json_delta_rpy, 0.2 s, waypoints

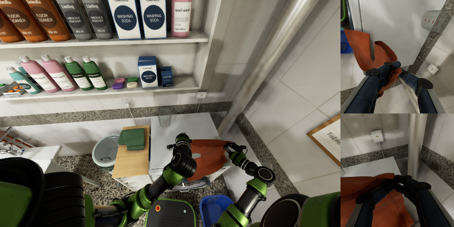R 485 -351 1050, 90 -2 -43, -3 -100 -3, 0, tips 0 -9 143, 12 2 146, -12 2 145. L 434 -59 1144, 53 -22 -82, 84 28 47, 0, tips 0 1 144, 12 -1 147, -12 -6 147. Base. Head 5 48. Camera 110 6 1734, 66 6 -74, 9 -100 0

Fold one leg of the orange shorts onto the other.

{"right": {"position": {"x": 27.7, "y": 3.7, "z": -14.4}, "rotation": {"roll": -0.3, "pitch": 1.1, "yaw": 0.1}, "thumb": {"thumb_x": 0.0, "thumb_y": 26.6, "thumb_z": -16.3}, "index": {"index_x": 0.0, "index_y": -23.3, "index_z": -14.5}, "middle": {"middle_x": 0.0, "middle_y": -21.1, "middle_z": -12.5}}, "left": {"position": {"x": 28.8, "y": 3.9, "z": -13.9}, "rotation": {"roll": 1.9, "pitch": 1.2, "yaw": -0.5}, "thumb": {"thumb_x": 0.0, "thumb_y": -28.3, "thumb_z": -20.0}, "index": {"index_x": 0.0, "index_y": 25.8, "index_z": -15.9}, "middle": {"middle_x": 0.0, "middle_y": 26.5, "middle_z": -14.8}}, "base": {"forward": 0.8, "left": -0.2, "turn_left": 0.0}, "head": {"pan": -0.3, "tilt": -0.1}}
